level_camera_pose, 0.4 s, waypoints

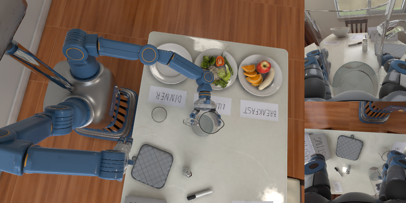R -110 784 -54, 0 100 0, 15 0 99, 115, tips 0 -72 116, 15 70 117, -15 70 117. L 256 972 105, -5 4 -100, -100 0 5, 99, tips 0 57 116, 15 -63 118, -15 -66 118. Camera 1100, 0 98 21, 100 0 0
R472696236500600500515500599115t500500500i500500500m500500500 L564743276495504400400500505099t500500500i500500500m500500500

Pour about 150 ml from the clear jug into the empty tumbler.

L564728276495503400400499505084t500472497i502524502m502521504
